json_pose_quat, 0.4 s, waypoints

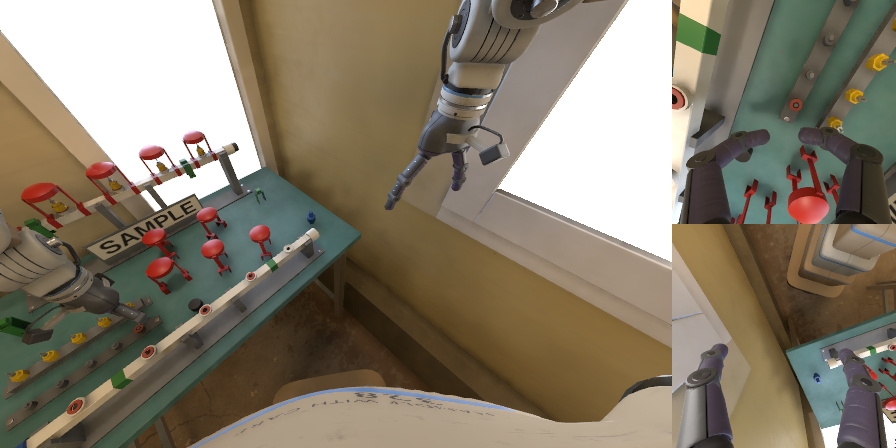R 384 -221 312, 0 0 -100, -22 98 0, 126, tips 0 -74 146, 0 74 147. L 332 409 78, 0 0 -100, 42 91 0, 29, tips 0 23 130, 0 -23 131. Base. Camera 96 -10 587, 65 -10 -75, -15 -99 0
{"right": {"position": [0.384, -0.221, 0.312], "rotation": [0.002, -0.110, 0.994, 0.002], "gripper": 0.126, "thumb": [0.000, -0.074, 0.146], "index": [0.000, 0.074, 0.147]}, "left": {"position": [0.332, 0.409, 0.078], "rotation": [0.000, -0.217, -0.976, 0.002], "gripper": 0.029, "thumb": [0.000, 0.023, 0.130], "index": [0.000, -0.023, 0.131]}, "base": [0.000, 0.000, 0.000]}

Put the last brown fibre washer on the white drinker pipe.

{"right": {"position": [0.385, -0.221, 0.312]}, "left": {"position": [0.328, 0.431, 0.047], "rotation": [0.001, -0.196, -0.981, -0.002], "thumb": [0.000, 0.024, 0.130]}}
